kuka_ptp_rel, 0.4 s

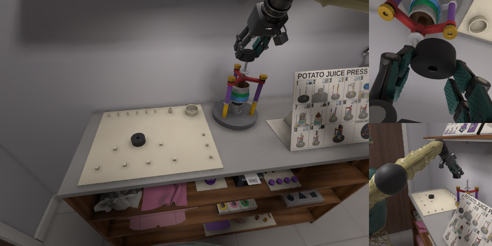R joints 138 56 69 114 -86 -76 54, 718 -248 338, 57 5 -82, -7 100 1, 55. Torso joints 509. Base. Head -3 41. Camera 134 -5 526, 75 -4 -66, -5 -100 0

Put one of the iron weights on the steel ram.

PTP_REL {A1 -0.68, A2 -0.27, A3 -0.66, A4 -2.32, A5 -0.16, A6 0.88, A7 -2.06}
GRIP(43.7)
